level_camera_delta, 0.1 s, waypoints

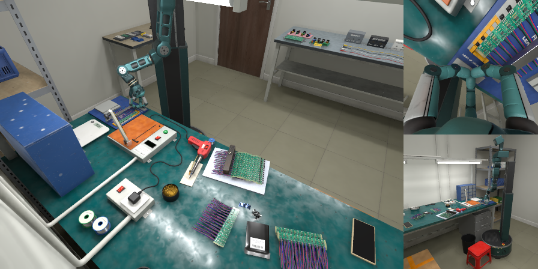R -390 784 1157, 0 100 0, -90 0 43, 2, tips 0 -9 136, 8 5 136, -8 4 136. Base. Camera 1560, 0 66 75, 100 0 0

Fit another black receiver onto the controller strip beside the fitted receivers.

R486488458504513498498t500501500i499499499m502499499 B500500500
